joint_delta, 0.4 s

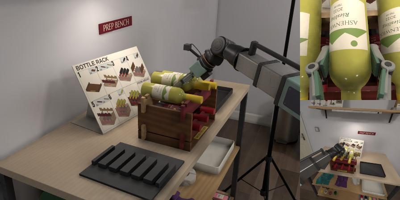R joints 33 101 79 79 26 -63 143, 718 -336 203, 71 0 -71, -1 -100 0, 59. Torso joints 612. Camera 244 817 642, 43 -82 -38, -88 -47 0

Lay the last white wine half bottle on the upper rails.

R501479497497508522488490
